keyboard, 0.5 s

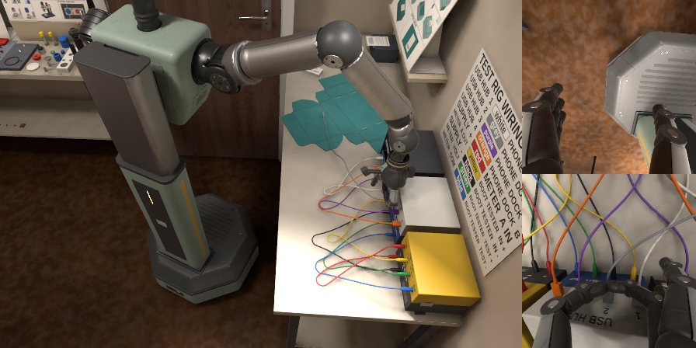R 367 982 660, 0 99 -17, 1 17 99, 0, tips 0 -11 130, 23 79 145, 0 6 131, -23 78 145. L -528 1421 1125, 0 100 0, 89 0 -45, 126, tips 0 76 145, 23 -74 147, 0 -74 147, -23 -74 147. Base. Camera 1891, -2 79 62, 100 2 0

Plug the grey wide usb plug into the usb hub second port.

R> a8 f1 z12 thumb 0 -12 4 index 0 20 -12 middle 0 18 6 ring 0 21 -14
